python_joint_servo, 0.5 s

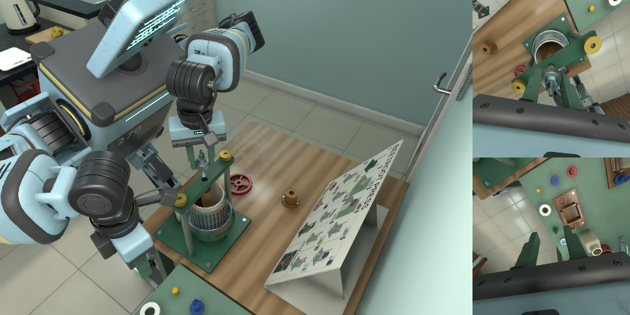R joints 158 56 -108 97 -70 100 142, 503 -345 1038, 1 -1 -100, 98 -22 1, 42. L joints 151 -5 -91 72 119 -96 33, 454 -98 1060, 0 0 -100, -70 -72 0, 31. Torso joints 334. Base. Camera 830 -474 1578, -43 58 -69, 82 58 -3
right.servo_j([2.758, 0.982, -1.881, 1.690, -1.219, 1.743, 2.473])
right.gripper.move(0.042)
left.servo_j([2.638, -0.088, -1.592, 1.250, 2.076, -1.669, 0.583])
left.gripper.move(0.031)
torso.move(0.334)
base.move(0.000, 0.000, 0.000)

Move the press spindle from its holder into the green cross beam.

left.servo_j([2.618, -0.077, -1.601, 1.288, 2.060, -1.646, 0.601])
left.gripper.move(0.000)
